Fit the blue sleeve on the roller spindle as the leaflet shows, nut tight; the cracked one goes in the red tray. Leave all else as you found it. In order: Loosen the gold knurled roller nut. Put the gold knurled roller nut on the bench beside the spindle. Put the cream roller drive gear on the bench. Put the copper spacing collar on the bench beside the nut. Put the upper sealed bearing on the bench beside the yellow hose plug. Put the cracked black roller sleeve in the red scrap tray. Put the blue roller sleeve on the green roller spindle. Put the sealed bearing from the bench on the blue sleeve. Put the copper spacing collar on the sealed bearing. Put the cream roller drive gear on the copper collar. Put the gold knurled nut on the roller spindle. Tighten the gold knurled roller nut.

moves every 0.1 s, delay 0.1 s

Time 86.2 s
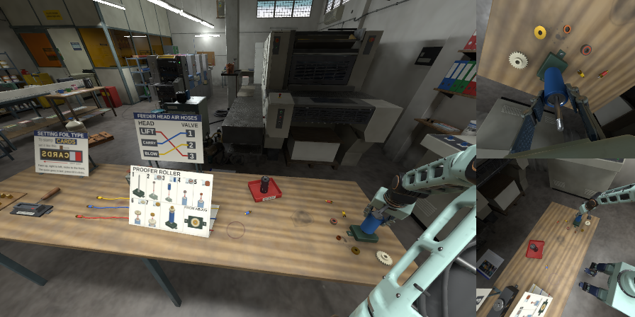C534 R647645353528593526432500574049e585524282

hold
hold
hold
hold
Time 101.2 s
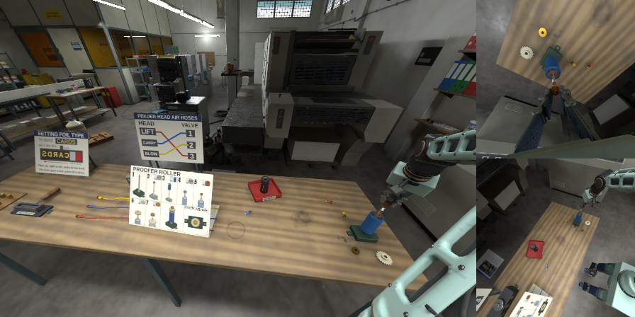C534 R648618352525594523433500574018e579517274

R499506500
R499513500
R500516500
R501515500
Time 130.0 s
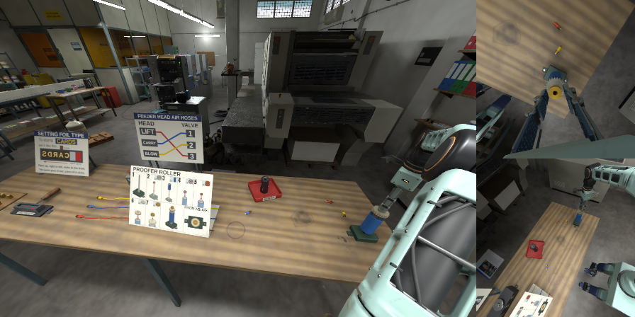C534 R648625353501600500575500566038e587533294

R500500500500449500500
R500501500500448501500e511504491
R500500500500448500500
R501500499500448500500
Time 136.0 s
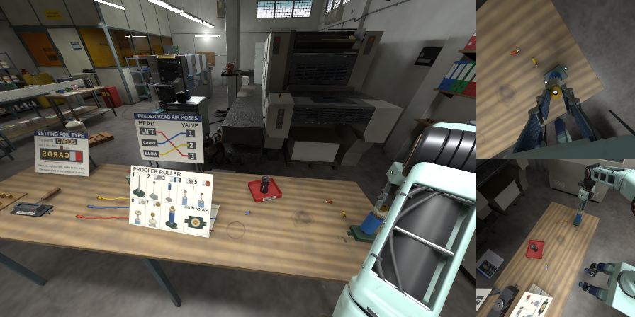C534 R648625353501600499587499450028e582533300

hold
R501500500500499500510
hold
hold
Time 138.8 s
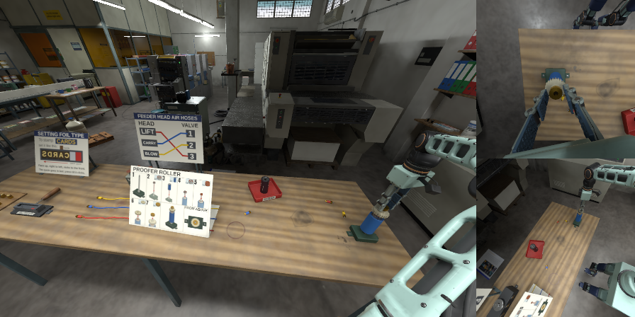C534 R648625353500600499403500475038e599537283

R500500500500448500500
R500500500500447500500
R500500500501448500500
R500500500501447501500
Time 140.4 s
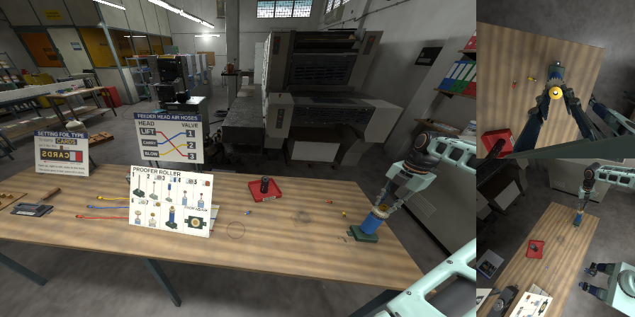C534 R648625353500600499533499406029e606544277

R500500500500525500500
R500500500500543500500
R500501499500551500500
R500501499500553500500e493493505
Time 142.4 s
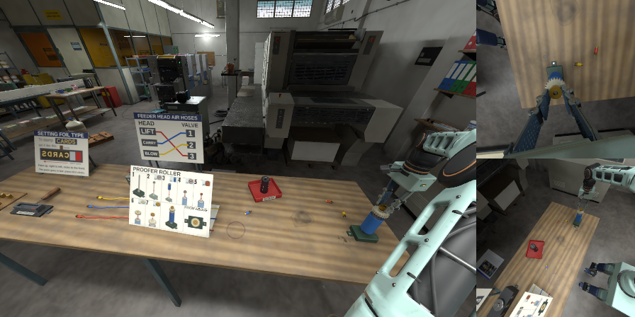C534 R648625353500600500507500600029e590533291

R500501500499552500500
R500501500500552500500
R500501500500553500500
R500501500499553500500
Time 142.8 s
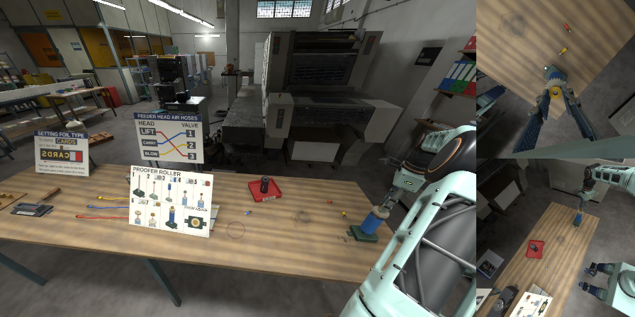C534 R648625353500600500577500564029e587533294

R500501500499552500500
R500501500500553500500e495501507
R501501500500553500500
R501501500500547500500
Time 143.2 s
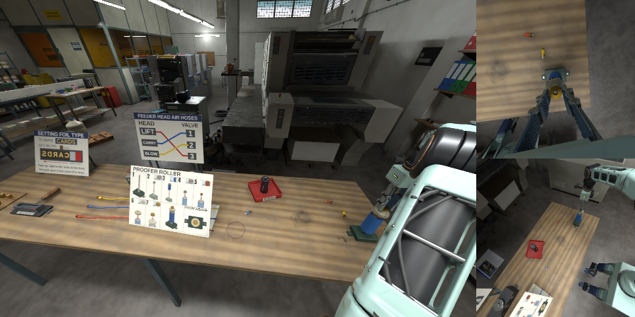C534 R648625353501600500599499489029e584533298

R501501500500528500500
hold
hold
R501501500500500500510
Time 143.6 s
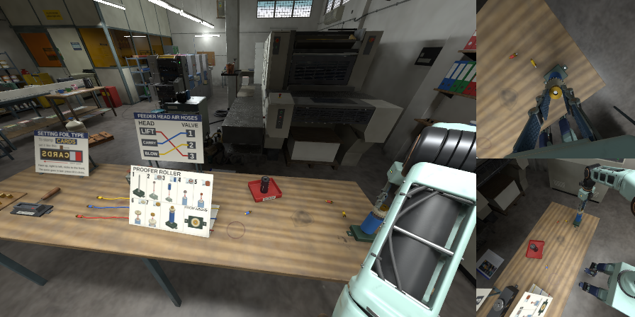C534 R648625353501600499585499447029e582533300

R501501500500500500509
hold
hold
hold
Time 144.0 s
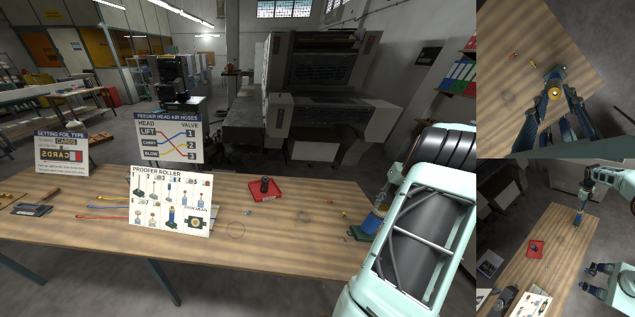C534 R648626353501600499585499447038e582533300

R500500500500485500500
R500500500500464500500
R500499500500451500500
R499499500500447500500
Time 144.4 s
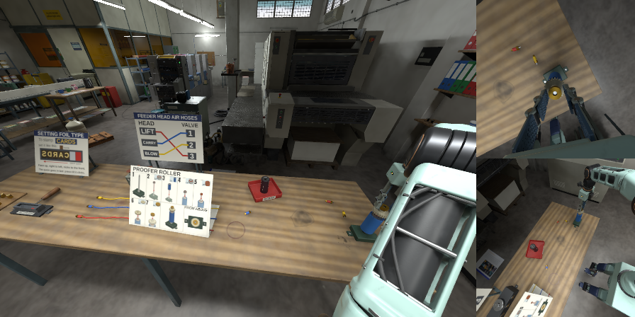C534 R648626353501600499595499470038e583533299

R500500500500447500500e510500490
R500500500500447500500
R500500500500448500500
R500500500500448500500
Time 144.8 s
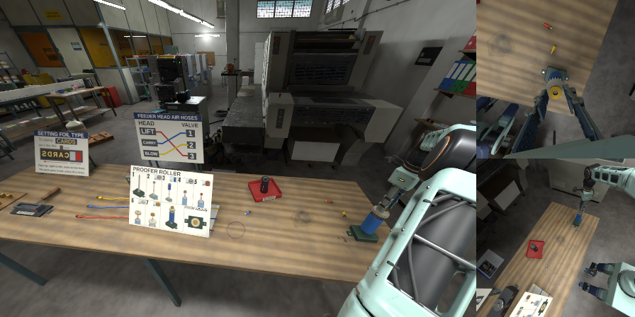C534 R648625353501600499587500549038e586533295

R500500500500447501500
R500500500500447501500
R500501500500447500500e510502491
R499501500500447500500
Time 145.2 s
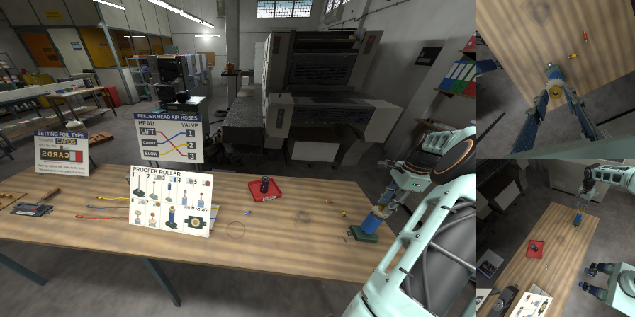C534 R648625353500600499526501597038e589533292

R500500500500447500500
R500500500500447500500
R500500500500447500500
R500500500500447501500
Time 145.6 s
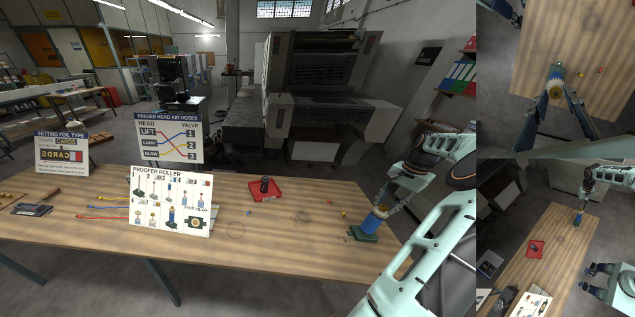C534 R648625353501600499447501585038e593534288

R500500500500447500500e511506491
R500500500500447500500
R499500499500447500500
R500500501500447500500
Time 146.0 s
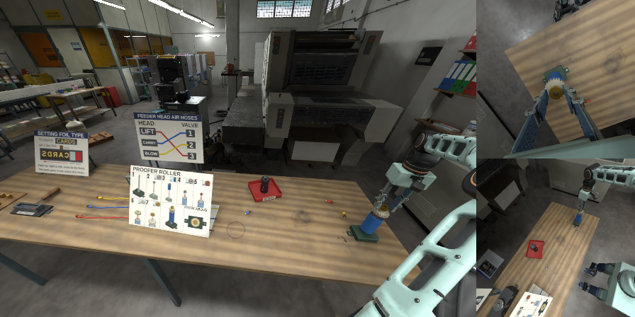C534 R648625353501600499402501520038e597536284

R500500500500447500500
R500500500500447501500
R500500499500447501500e511507492
R500500500500447500500
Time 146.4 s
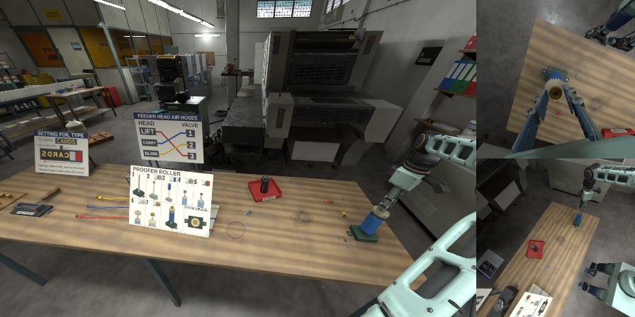C534 R648625353500600499417500444038e600538282

R500501500500447500500
R500501500501448500500
R500500500501461500500
R500500500500483500500
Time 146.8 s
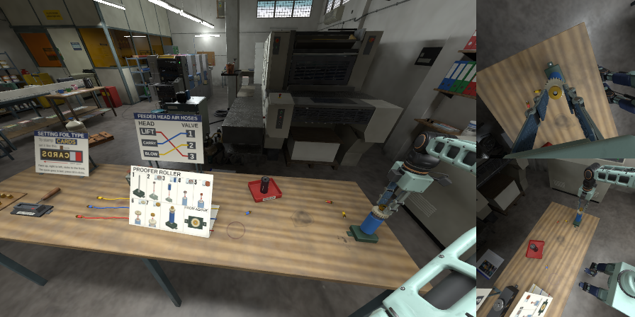C534 R648626353500600499484499401038e604541278

hold
R500500501500500500462
hold
hold
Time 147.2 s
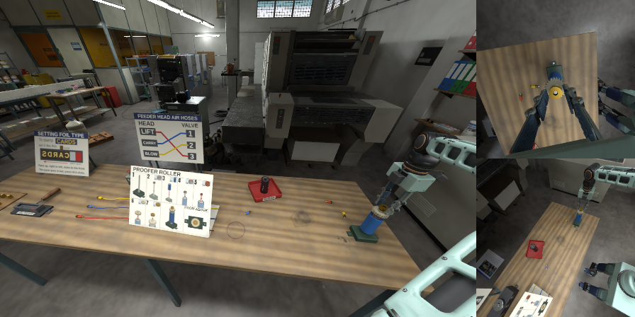C534 R648626353500600499499499400038e605542278

hold
hold
hold
hold
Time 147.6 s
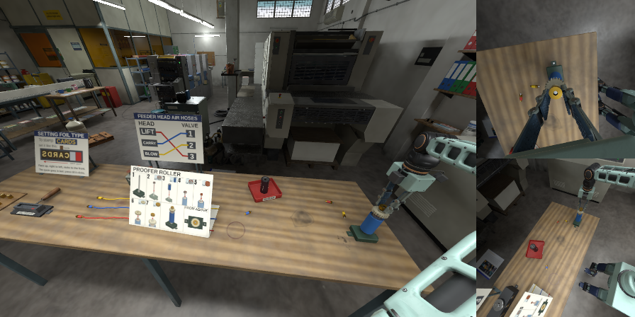C534 R648626353500600499499499400029e605542278

R500500499500514500500e500500500
R500500499500536500500
R500500499500549500500
R500500499500553500500
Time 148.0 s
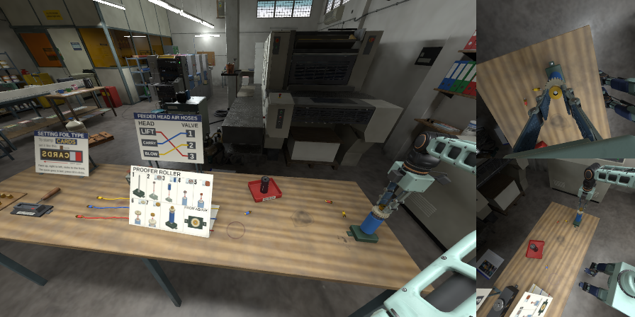C534 R648626353500600500474500403029e604541279

R500500499499554500500
R500500499499553500500e493495506
R500500499499554500500
R500500499499554500500
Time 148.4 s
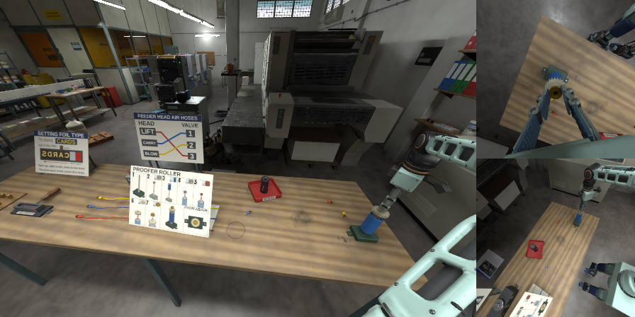C534 R648626353500600500412500452029e600538281

R500500499499554500500
R500500499499553500500
R500500499499553500500e493497507
R500500499500553500500
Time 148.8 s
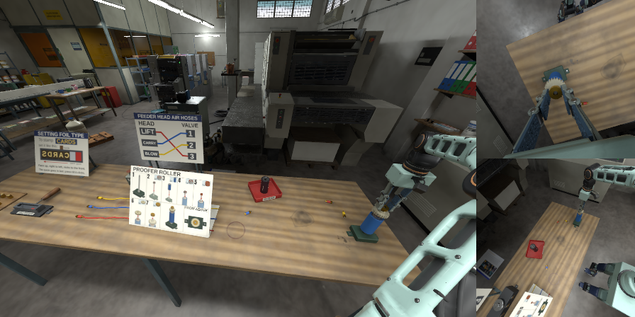C534 R648626353501600500405501531029e596536285

R500500499500553500500
R500500499499554500500
R500500499500553500500
R500500499500553500500
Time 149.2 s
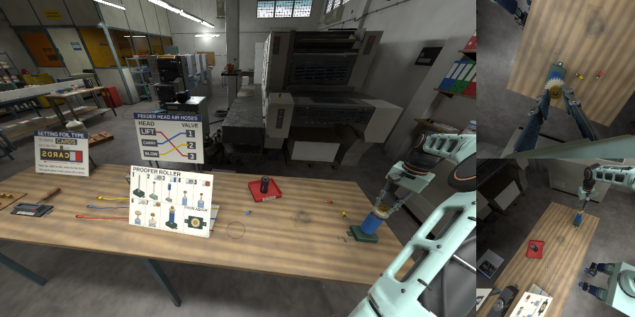C534 R648626353501600499457501590029e593534288

R500500499500553500500e494499507
R500500500500553500500
R500500500500553500500
R500500500500554500500
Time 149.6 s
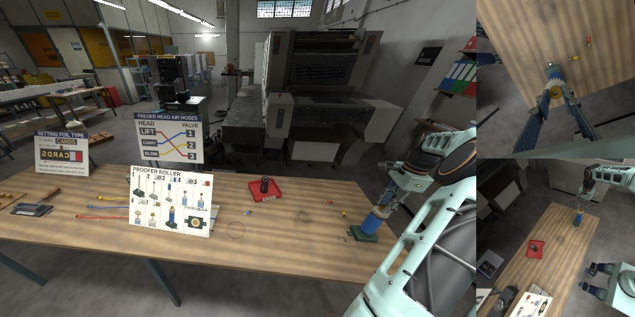C534 R648626353501600500535500594029e589533292

R500500500500539500500
R500500500500517500500
R500500500500504500500
hold
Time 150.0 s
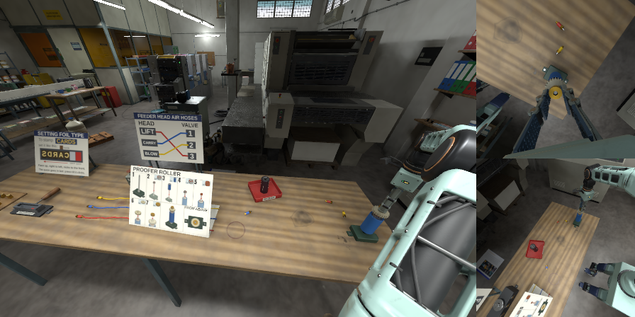C534 R648626353501600500580500561029e587533294

hold
R500500500500505500500
R500500500500512500500
R500500500500517500500
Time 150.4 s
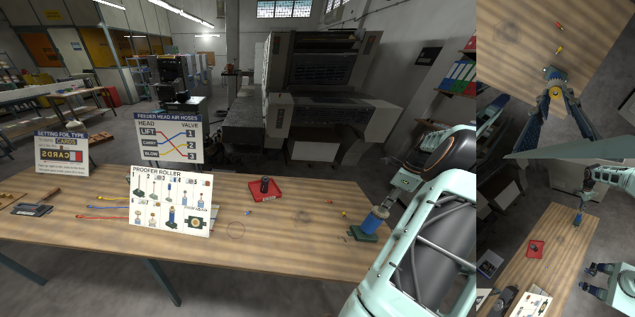C534 R648626353501600500582500558029e586533295

R500500500500518500500
R500500500500518500500
R500500500500518500500
R500500500500518500500e501501501
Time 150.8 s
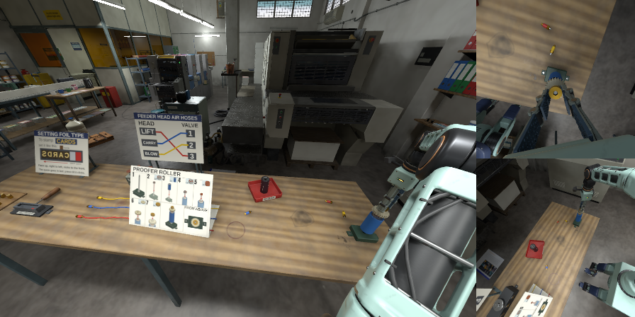C534 R648626353501600500594500535029e585533296

R501500500500518500500
R501500500500515500500
R501500500500511500500
R501500500500508500500
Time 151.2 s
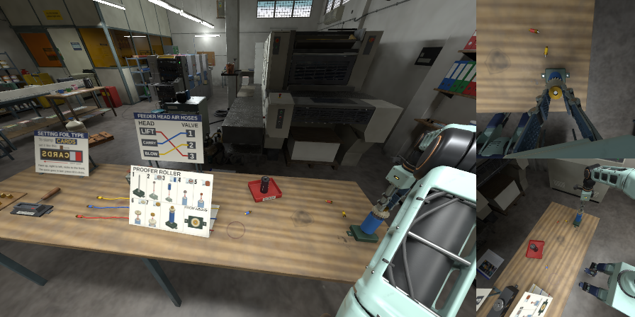C534 R648626353501600499599499511029e585533296

R501500500500507500500
R501500500500507500500
R500500500500499500500
hold
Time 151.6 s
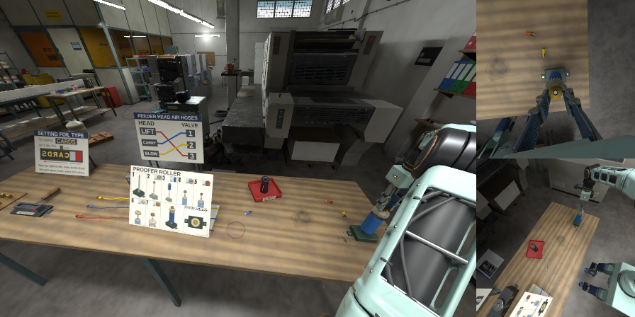C534 R648626353501600499600499501029e584533297

hold
hold
hold
R500500500500507500500
R500500500500513500500
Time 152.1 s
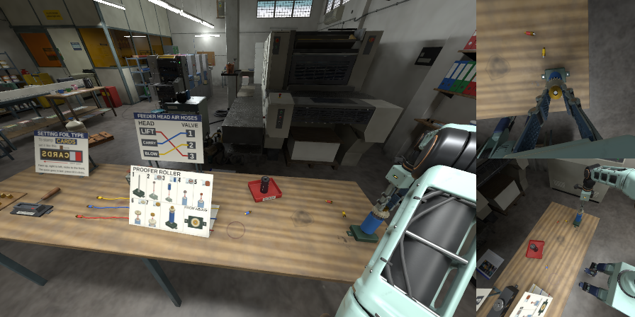C534 R648626353501600499600499502029e584533297

R500500500500511500500
hold
hold
R500500500500501500517
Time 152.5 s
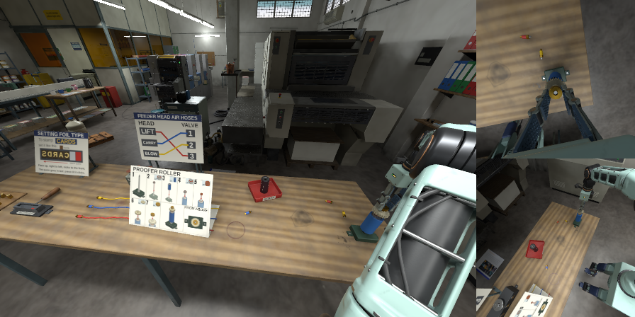C534 R648626353501600499600499492029e584533298

hold
hold
hold
R500499500
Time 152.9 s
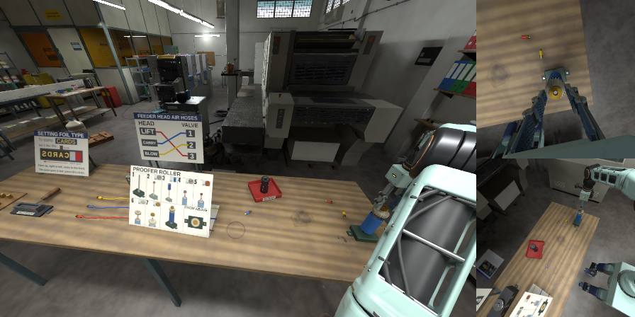C534 R648626353501600499600499491046e584533298

R500491500
R500480500500500500505
R497464497
R492454493500500500523
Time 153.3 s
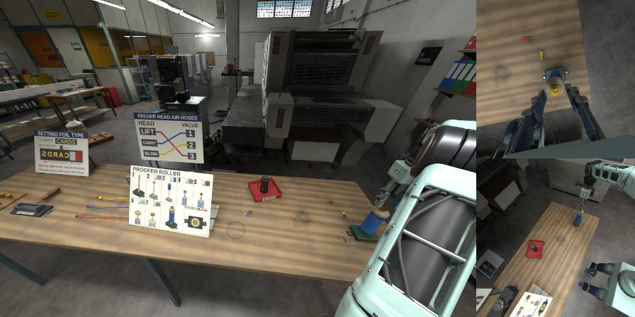C534 R648619353501600499600499491051e583532297

R483454484
R475462477500500500523
R478473479
R484484485
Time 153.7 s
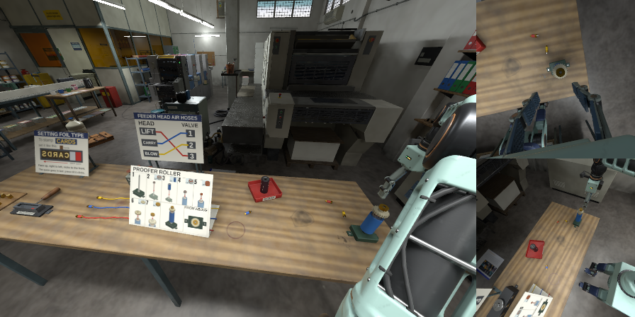C534 R640601345501600500600499491080e574521290

R493495493
R498499498
hold
hold
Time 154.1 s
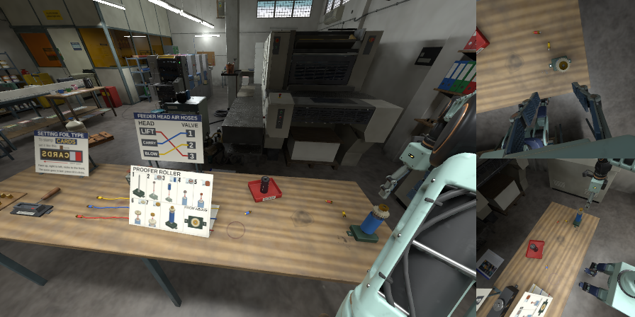C534 R637598343501600500600499491080e570517286

hold
hold
hold
hold
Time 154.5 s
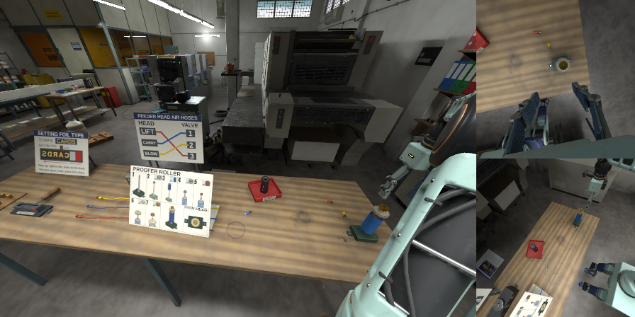C534 R637598343501600500600499491080e570517286

hold
hold
hold
hold
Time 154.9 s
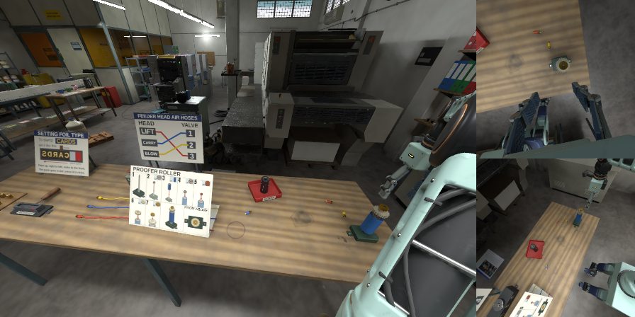C534 R637598343501600500600499491080e570517286

done
